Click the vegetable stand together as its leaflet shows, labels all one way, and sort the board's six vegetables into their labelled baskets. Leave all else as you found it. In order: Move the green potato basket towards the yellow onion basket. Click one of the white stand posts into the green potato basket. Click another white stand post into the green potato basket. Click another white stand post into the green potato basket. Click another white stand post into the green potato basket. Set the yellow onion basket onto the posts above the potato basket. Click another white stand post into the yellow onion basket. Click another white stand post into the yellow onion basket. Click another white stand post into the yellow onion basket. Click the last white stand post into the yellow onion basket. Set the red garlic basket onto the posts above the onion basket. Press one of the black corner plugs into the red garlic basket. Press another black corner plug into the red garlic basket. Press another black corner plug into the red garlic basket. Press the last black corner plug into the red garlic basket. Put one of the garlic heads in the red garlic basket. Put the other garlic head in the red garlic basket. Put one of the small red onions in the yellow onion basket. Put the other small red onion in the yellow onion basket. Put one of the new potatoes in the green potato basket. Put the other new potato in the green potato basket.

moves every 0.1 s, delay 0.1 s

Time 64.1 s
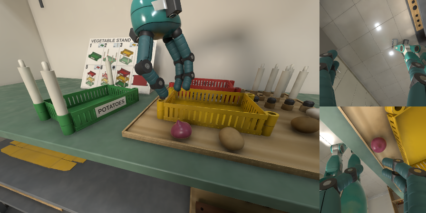C524 R514512301527595481570494571035t500473645i512526646m488525646e568453327 L381483157500600500575500567126t500575645i512426647m488426647e429442102 E458524

R557492526504499505500
R553493533506498507500
R550494538506498507500
R548494541506498507500
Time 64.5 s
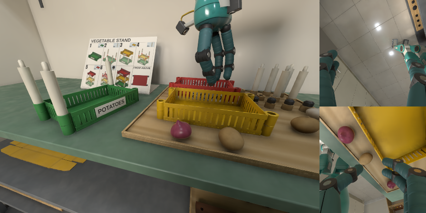C524 R536509316516598490570496572035t500473645i512526646m488525646e598446313 L381483157500600500575500567126t500575645i512426647m488426647e429442102 E458524

R547493541507499507500
R548494541507499508500
R548494541507498508500e530490460
R548494541505498506500e521496470
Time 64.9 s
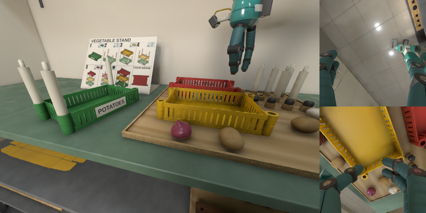C524 R557507335504600500569497573035t500473645i512526646m488525646e615440294 L381483157500600500574500567126t500575645i512426647m488426647e429442102 E458524

R547494542504498504500
R547496542502498502500
R547494542
R547494541500499500500
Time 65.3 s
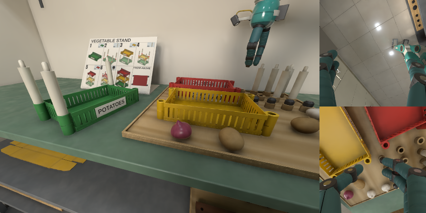C524 R575505351500600502568498574035t500473645i512526646m488525646e618439289 L381483157500600500575500567126t500575645i512426647m488426647e429442102 E458524

R547494541499498500500
R546495541
R545495542500498499500
R543497540500498499500
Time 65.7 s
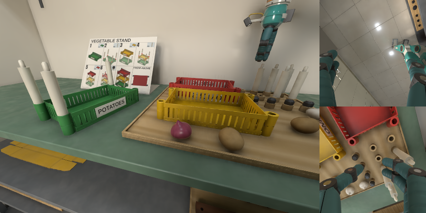C524 R595502369500600501566500575035t500473645i512526646m488525646e614441296 L381483157500600500575500567126t500575645i512426647m488426647e429442102 E458524

R540501537499498500500
R528514526
R512529513
R503536504
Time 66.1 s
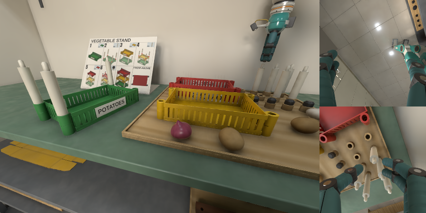C524 R608510381499600500565501576035t500473645i512526646m488525646e607446306 L381483157500600500575500567126t500575645i512426647m488426647e429442102 E458524

R500537500
R499535500
R499535501
R499533500
